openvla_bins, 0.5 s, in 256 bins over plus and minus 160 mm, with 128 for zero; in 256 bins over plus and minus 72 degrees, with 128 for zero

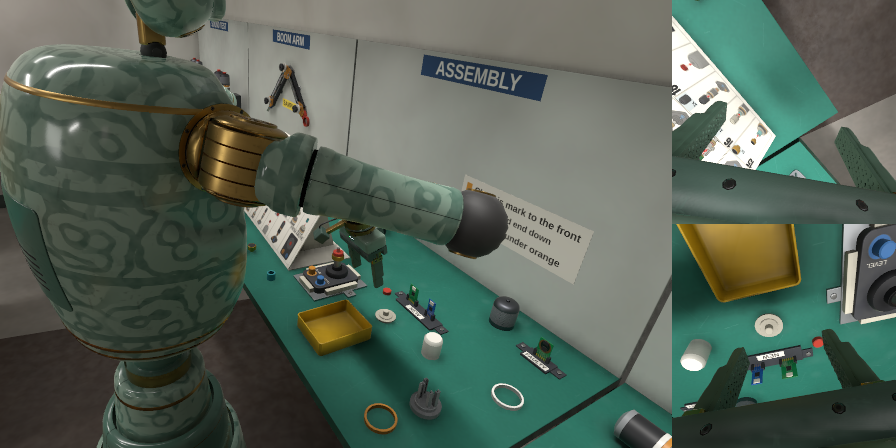R 68 105 935, 15 81 56, -51 -43 75, 75. L -343 -161 1282, -8 89 44, -93 -22 28, 110. Base. Camera 623, 8 -90 -44

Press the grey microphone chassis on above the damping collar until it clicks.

165 184 49 120 175 165 173 128 128 128 128 128 128 255 128 128 128
